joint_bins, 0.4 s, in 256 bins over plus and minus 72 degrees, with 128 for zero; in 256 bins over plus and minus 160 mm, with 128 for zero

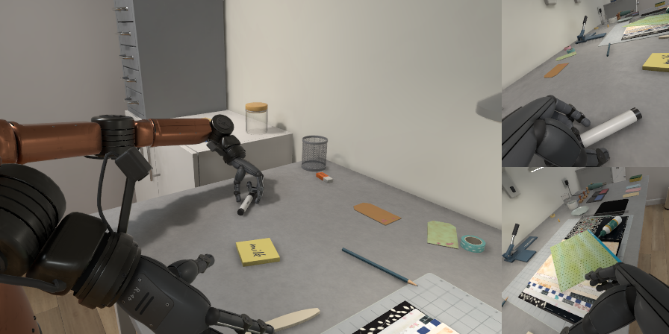R joints -27 27 -20 126 9 -21 70, 536 -59 191, 48 73 -48, 66 -66 -36, 81, tips 13 -10 103, 18 89 104, 3 90 105, -11 90 102. L joints 66 81 85 29 -49 77 -44, 495 536 13, -6 -51 -86, -99 14 -1, 24, tips 13 -14 104, 12 -64 106, 5 -36 62, -9 -34 55. Torso joints 22. Camera 583 -371 454, -8 93 -36, 100 8 -1

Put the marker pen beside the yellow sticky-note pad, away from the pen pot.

128 128 128 128 128 128 128 255 128 128 128 128 128 128 128 128 128 128 128 128 129 128 128 129 128 127 128 57 128 124 128 128 133 128 128 128 128 128 128 128 128
